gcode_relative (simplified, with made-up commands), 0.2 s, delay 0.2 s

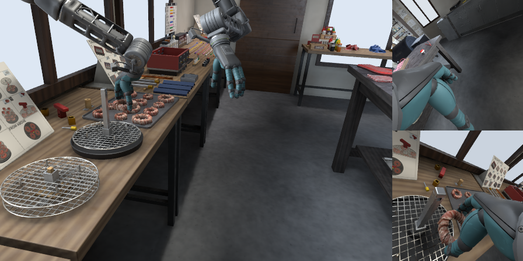R 315 -209 1006, 0 0 -100, -100 -9 0, 76, tips 15 2 125, 24 94 126, 6 93 126, -10 42 57. L 562 44 1102, 0 0 -100, -100 0 0, 96, tips 15 12 123, 21 -106 124, 4 -106 125, -13 -107 122. Base. Camera 1310 -490 1368, -78 46 -42, 49 87 5

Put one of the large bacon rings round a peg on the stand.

T1 G91 G1 X1.9 Y0.0 Z-19.4 A0.0 B0.0 C0.0 S61.0
